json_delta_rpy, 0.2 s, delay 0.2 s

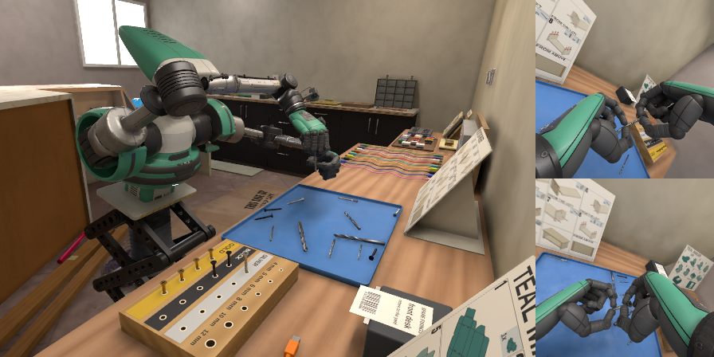R 546 113 190, 9 6 -99, 92 -39 6, 0, tips 18 36 106, 19 52 108, 7 44 68, -10 40 60, -21 40 54. L 546 115 162, -17 -98 -10, -99 17 0, 0, tips 18 -37 107, 20 -53 108, 7 -45 64, -10 -42 58, -22 -41 52. Base. Camera 862 -737 426, -46 83 -32, 87 49 4

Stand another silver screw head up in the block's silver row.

{"left": {"grip": 0.09, "thumb": {"thumb_x": -1.1, "thumb_y": 6.3, "thumb_z": -0.1}, "index": {"index_x": -1.0, "index_y": -8.6, "index_z": -0.1}, "middle": {"middle_x": 0.0, "middle_y": 0.8, "middle_z": 3.4}, "ring": {"ring_x": 0.2, "ring_y": 0.2, "ring_z": 2.2}, "little": {"little_x": -0.6, "little_y": 0.2, "little_z": 1.3}}}
